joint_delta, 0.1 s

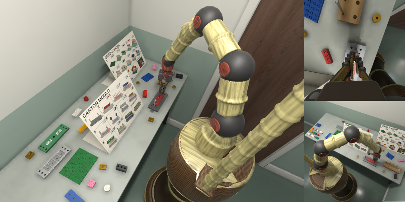R joints 34 24 41 88 0 27 32, 480 -302 67, 0 0 -100, -91 -41 0, 4. Torso joints 303. Base. Camera 99 542 993, 31 -58 -75, -81 -58 11

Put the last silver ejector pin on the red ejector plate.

R500502501499499495500496 B500500500
